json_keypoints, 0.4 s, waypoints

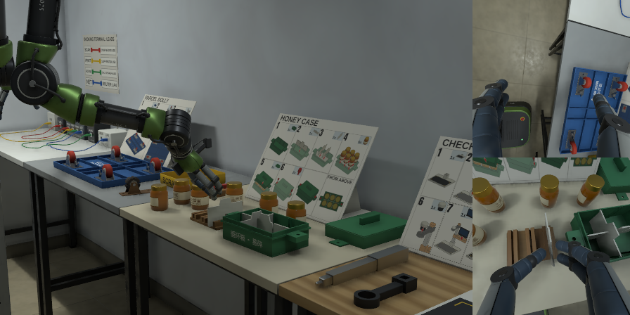R 430 -314 102, 56 -18 -81, -14 -98 12, 15, tips 0 -16 146, 12 15 147, -12 15 147. L 301 691 248, 17 17 -97, 99 -2 17, 126, tips 0 75 145, 12 -74 147, -12 -74 147. Base. Camera -557 -1558 507, 64 74 -19, 76 -65 0
{"right": {"points": [363.4, -291.8, 199.4, 432.9, -296.6, 100.2, 427.9, -330.5, 104.4], "thumb": [0.0, -16.3, 145.6], "index": [11.5, 15.2, 146.5], "middle": [-11.5, 15.5, 147.0]}, "left": {"points": [280.7, 670.8, 364.8, 373.1, 689.9, 260.7, 229.1, 692.8, 236.0], "thumb": [0.0, 75.2, 145.4], "index": [11.5, -74.1, 146.5], "middle": [-11.5, -74.1, 146.5]}, "base": [0.0, 0.0, 0.000]}

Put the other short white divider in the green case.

{"right": {"points": [376.8, -297.6, 159.6, 446.3, -302.4, 60.4, 441.4, -336.4, 64.7], "thumb": [0.0, -16.2, 145.6], "index": [11.5, 15.3, 146.5], "middle": [-11.5, 15.4, 147.0]}, "left": {"points": [280.9, 670.5, 364.8, 373.3, 689.7, 260.7, 229.4, 692.6, 236.0]}}
